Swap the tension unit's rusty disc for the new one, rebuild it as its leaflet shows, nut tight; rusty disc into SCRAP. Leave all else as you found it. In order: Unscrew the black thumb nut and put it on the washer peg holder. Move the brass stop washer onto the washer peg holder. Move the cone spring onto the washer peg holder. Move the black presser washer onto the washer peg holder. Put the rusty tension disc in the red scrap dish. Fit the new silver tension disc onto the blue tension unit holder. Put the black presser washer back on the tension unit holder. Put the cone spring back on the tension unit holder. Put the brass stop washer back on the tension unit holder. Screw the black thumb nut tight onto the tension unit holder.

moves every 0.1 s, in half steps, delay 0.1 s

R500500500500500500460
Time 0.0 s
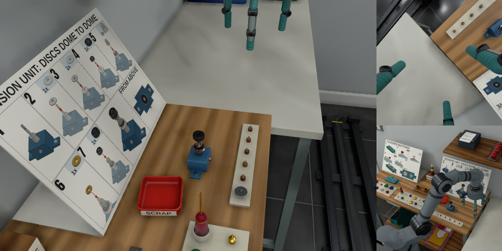C540 R534576423500600500476500403128e576486385

R496502490500512500460
R488504476500528500460
R476508456500552500460
R466512436500576500460
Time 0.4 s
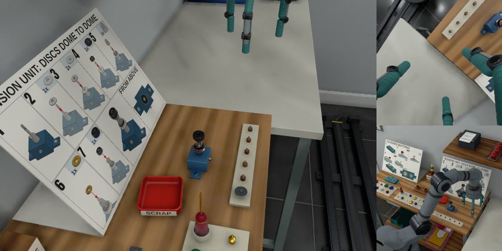C540 R533577420500600500462500408110e575486383

R462516426500590500460
R460518422500594500460
R462518422500594500460
R462520424500594500468
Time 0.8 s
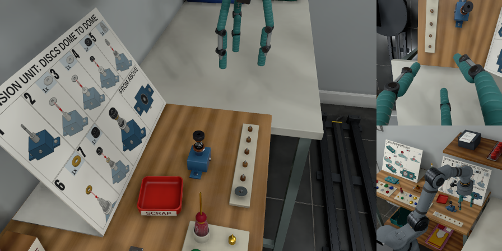C540 R524580403500600500413500451074e570485373

R460524424500594500500
R460526424500594500500
R460528424500594500500
R462530422500594500500
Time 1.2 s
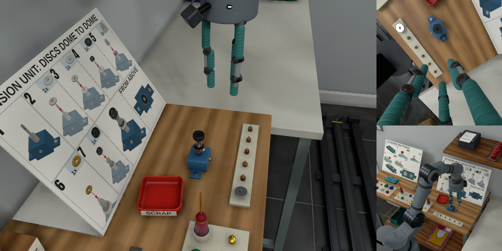C540 R514586385501600500404501529046e560486360

R466526434500582502500
R474522448500566502500
R484514468500542500500
hold
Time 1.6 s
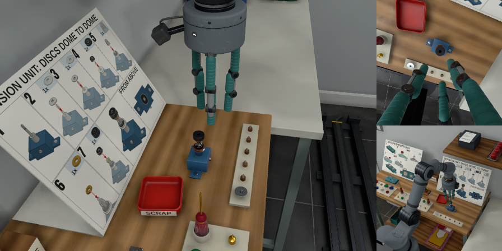C540 R509591374500600500428500569046e556488353

hold
R500498502500500502500
hold
R500500498500500500491
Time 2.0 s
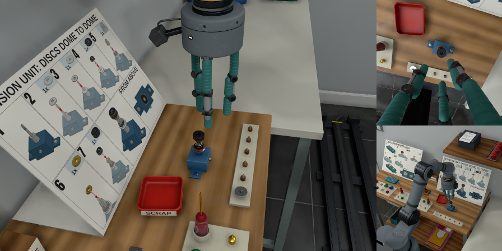C540 R508591373500600500430500572046e555488352

R486512502500496500500
R466528508500492500500
R464544508500488500500
R476554504500488500500
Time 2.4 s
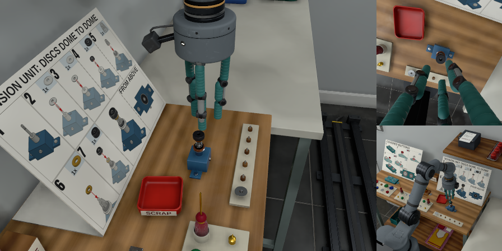C540 R504595374500600500428500569037e552491354

R490552502500488500500
R498542502500488502500
R500526500500492502500
R500512500
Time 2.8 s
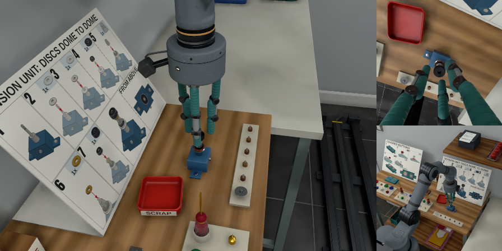C540 R502606374500600500422500562037e545497356

R500502500
hold
R500498500500498500492
hold
hold
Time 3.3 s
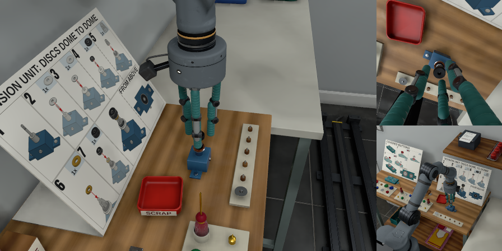C540 R502606374500600500421500561034e545497356

hold
R500500500500502500489
hold
R500500500500500500500
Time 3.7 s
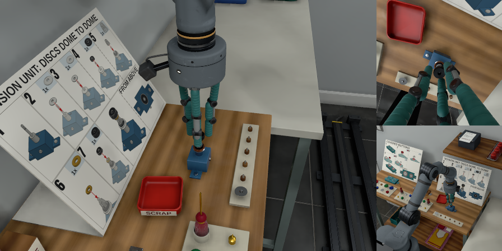C540 R502606374500600500421500562025e545497356

hold
hold
hold
R502500500500500500490
R502498500500472500500
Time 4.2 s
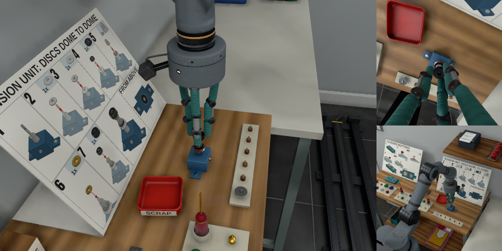C540 R502606374500600500421500562024e545497356

R502498500500426500500
R502498500500396500500
R502498500500390500500
R502498500502390500500
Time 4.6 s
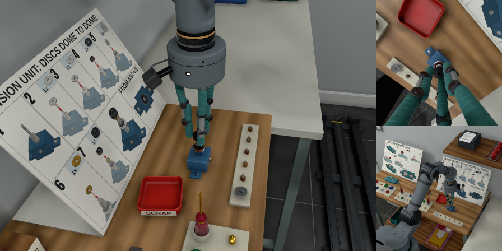C540 R502606374500600500400500509023e546497358

R502498500502390500500
R502498500500388500500
R502498500500388500500
R502498500500390500500
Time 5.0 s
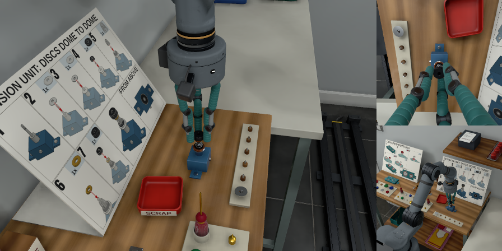C540 R502606374500600500426500433023e546496360

R502498500500390500500
R502498500500390500500
R502498500500390500500
R502498500500388500500
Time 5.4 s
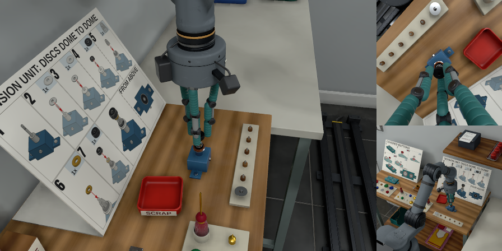C540 R502606374500600500499500400023e547497361

R502498500502388500500
R502498500502388500500
R502498500500388500500
R502498500500390500500
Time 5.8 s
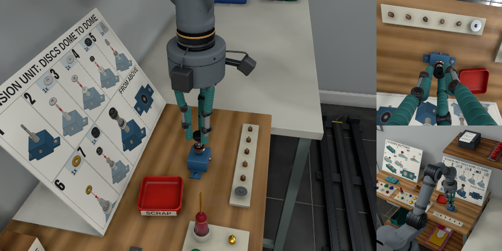C540 R502606375500600500574500433023e548497363

R502498500500390500500
R502498500500390500500
R502498500500390500500
R502498500500388500500
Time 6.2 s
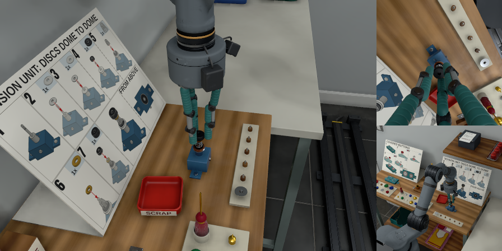C540 R502606375500600500600500499023e548498364

R502498500500390500500
R502498500500420500500
R502498500500462500500
hold
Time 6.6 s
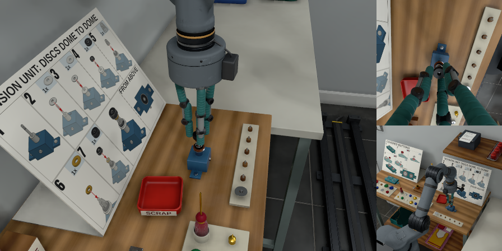C540 R502606375500600500572500569023e549498365

hold
R502498500500548500510
R502498500500594500509
R500498500500612500500
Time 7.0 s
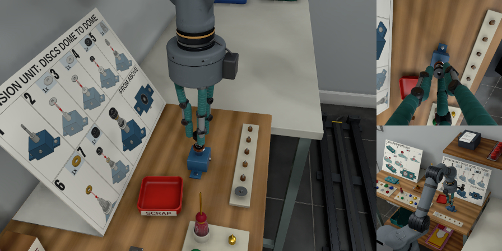C540 R502606374500600500585500552026e549498364

R498500500500612500500
R498502500500612500500
R500500500500610500500
R500498500500610500500
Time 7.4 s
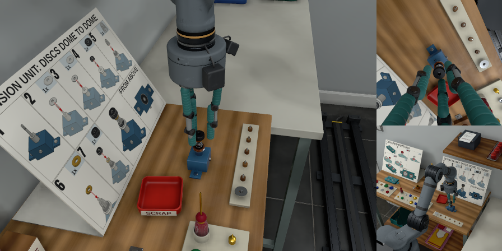C540 R502606375500600500598500481033e548498364

R500500500500612500500
R500500500500612500500
R500500500500612500500
R500500500500610500500
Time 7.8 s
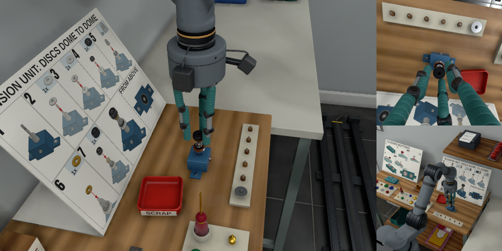C540 R502606375500600500543500410033e547497362

R500500500500610500500
R500500500500610500500
R500500500500612500500
R500500500500612500500
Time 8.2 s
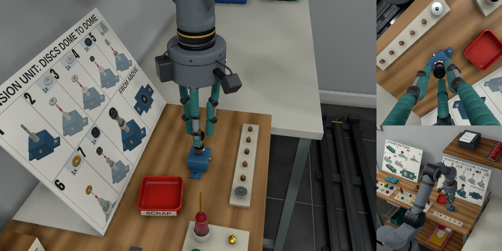C540 R502606375500600500472500404033e547496360

R500500500500610500500
R500500500500610500500
R500500500500610500500
R500500500500610500500
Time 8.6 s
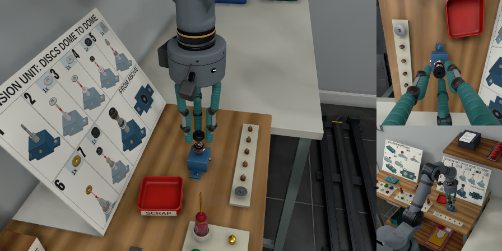C540 R502606375500600500406500467033e546496358

R500500500500610500500
R500500500500612500500
R500500500500612500500
R500500500500610500500
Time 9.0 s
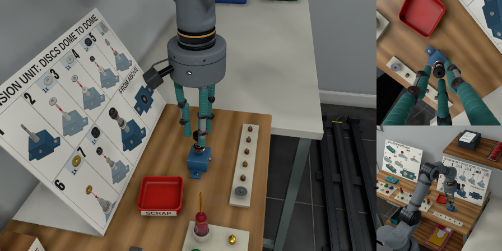C540 R502606375500600500412500547033e545497356

R500500500500612500500
R500500500500610500500
R500500500500610500500
R500500500500612498500
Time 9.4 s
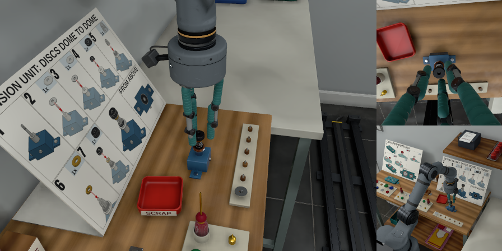C540 R502606375500600499476500597033e545498354

R500500500500596498486
R500500500502518500500
R500500500502436500500
R500500500500396500500
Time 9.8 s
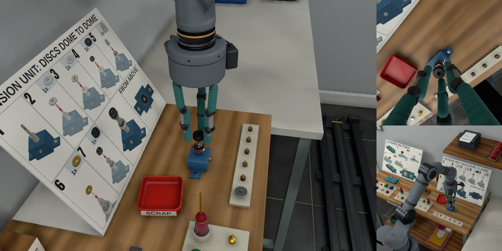C540 R502606374500600500520500598029e545498353

R500500500500388500500
R500498500500388500500
R500498500500388500500
R500498500500388500490
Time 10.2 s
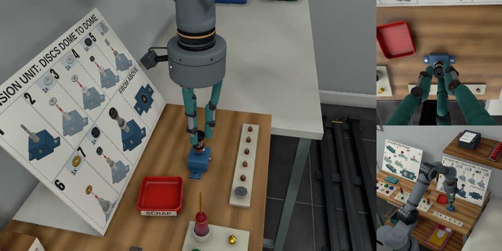C540 R502606374500600500435500576024e545497355

R500498500500390500500
R500498500500390500500
R500498500502388500500
R500498500502390500500
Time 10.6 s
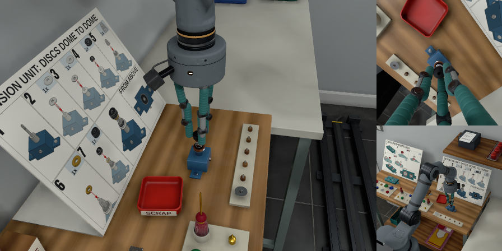C540 R502606375500600500400500502024e546496357

R500498500500390500500
R500498500500390500500
R500498500500390500500
R500500500500390500500
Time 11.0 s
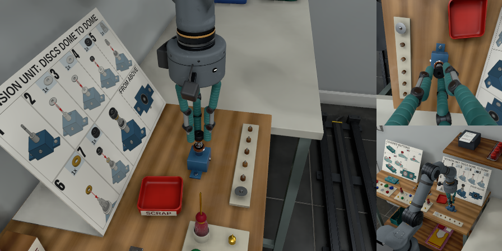C540 R502606375500600500431500428024e546496359

R500500500500388500500
R500500500500388500500
R500500500500390500500
R500500500500388500500
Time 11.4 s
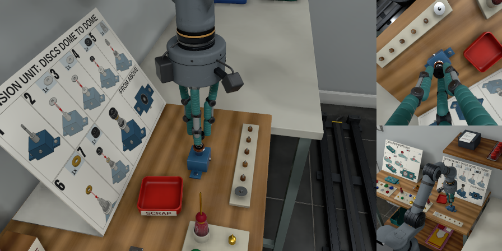C540 R501606375500600500507500400023e547497361

R500500500500388500500
R502500500500390500500
R502500500502390500500
R502500500502390500500
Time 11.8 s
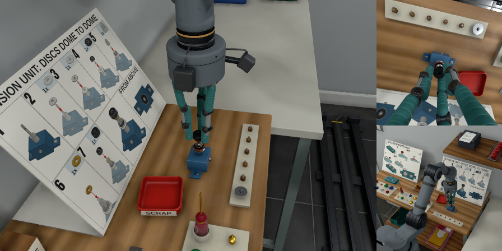C540 R501606375500600500579500439023e548497363

R500500500500388500500
R500500500500390500500
R500500500500390500500
R500500500500388500500
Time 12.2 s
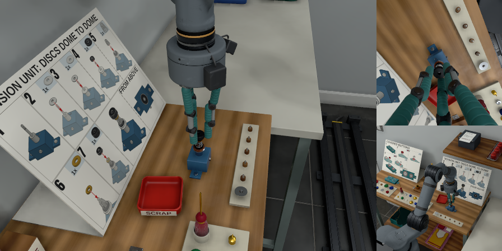C540 R501606375500600500600500507023e548498364

R500500500500398500500
R500500500500436500500
R500500500500476500500
hold
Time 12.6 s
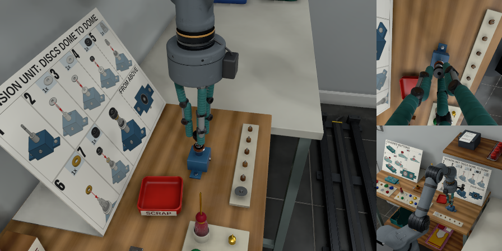C540 R501606375500600500572500570023e549498365

hold
R500500500500548500510
R500500500500594500508
R500500500500610500500
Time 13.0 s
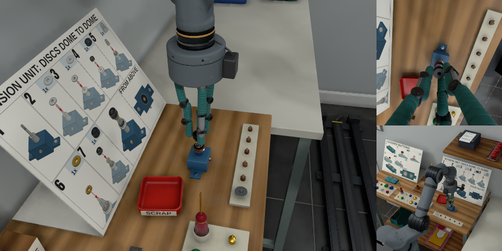C540 R502606375500600500586500552028e549498364

R500500500500610500500
R500500500500610500500
R500500500500612500500
R500500500500612500500
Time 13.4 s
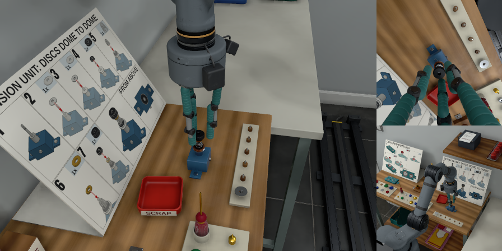C540 R502606375500600500596500472032e548497363

R500500498500612500500
R500500500500610500500
R500500500500610500500
R500500500500612500500
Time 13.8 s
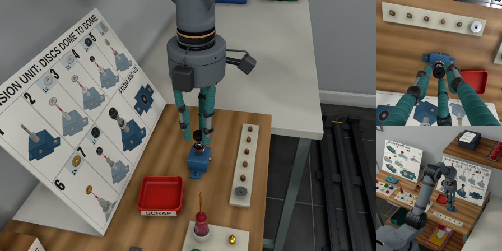C540 R502606374500600500543500410032e547497361

R500500500500612500500
R500500500500612500500
R500500500500610500500
R500500500500610500500
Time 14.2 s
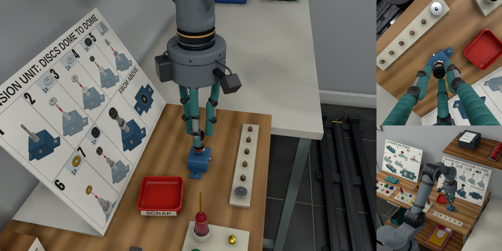C540 R501606374500600500461500408032e546496360

R500500500500610500500
R500500500500610500500
R500500500500610500500
R500500500500612500500
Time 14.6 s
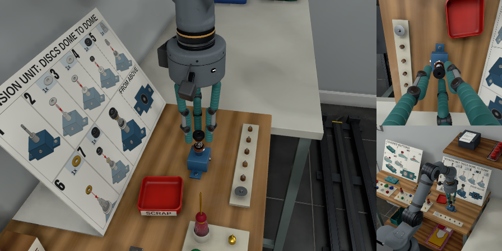C540 R502606374500600500410500457032e546496358

R500500500500612500500e500500496
R500500500500612500500
R500500502500610500500
R500500500500610500500
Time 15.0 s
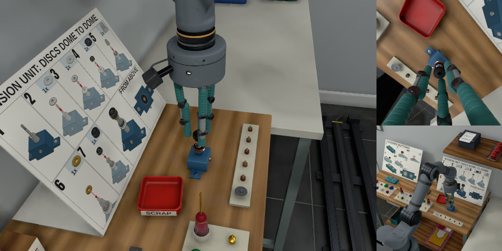C540 R502606375500600500412500548032e545497357

R500500498500610500500
R500500500500612500500
R500500500500610500500
R500500500500610500500
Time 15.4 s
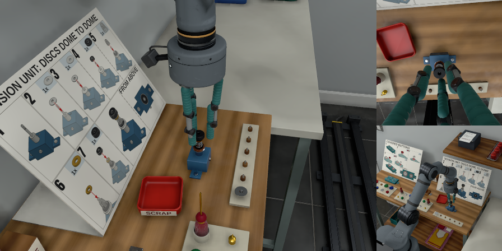C540 R502606374500600499476500597032e545497354

R500498500500596498486
R500498500502520498500
R500500500502436500500
R500500500500396500500
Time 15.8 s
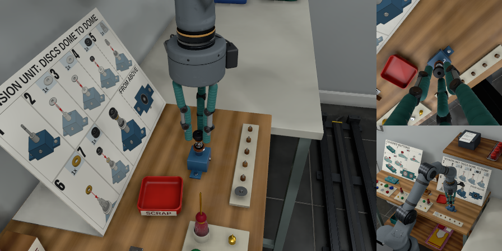C540 R502605374500600500513500599025e545498353

R500500500500388500500
R500500500500388500500
R500500500500388500490
R500500500500388500500
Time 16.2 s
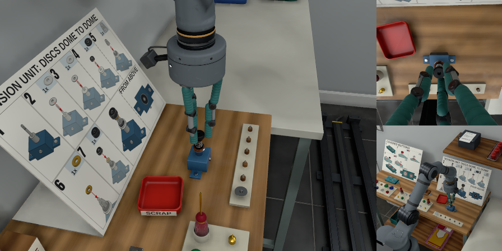C540 R502605374500600500444500583024e545497355

R500500500500390500500
R500500500500390500500
R500500500500388500500
R500500500500388500500
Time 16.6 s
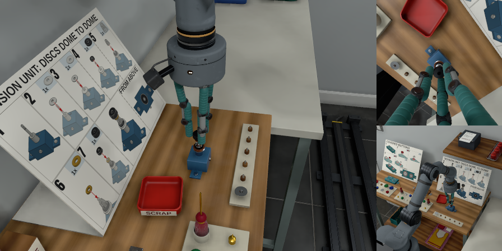C540 R502605375500600500400500503024e546496358

R500500500502390500500
R500500500502390500500
R500500500500390500500
R500500500500390500500
